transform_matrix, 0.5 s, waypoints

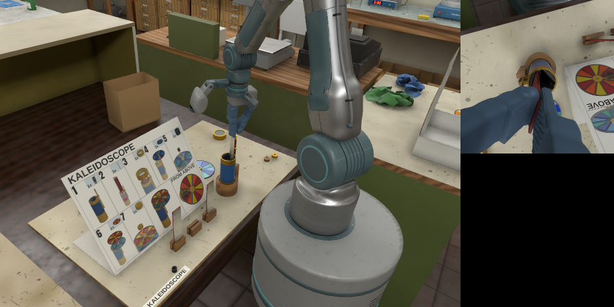R 418 -105 259, 0 1 -100, 39 92 1, 1. Camera -224 640 849, 54 -62 -57, -73 -68 5
matrix: -0.919 0.394 0.001 0.418 0.394 0.919 0.013 -0.105 0.004 0.013 -1.000 0.259; gripper: 0.001

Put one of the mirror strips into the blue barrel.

matrix: -0.915 0.403 -0.004 0.417 0.403 0.915 0.000 -0.104 0.004 -0.002 -1.000 0.191; gripper: 0.000
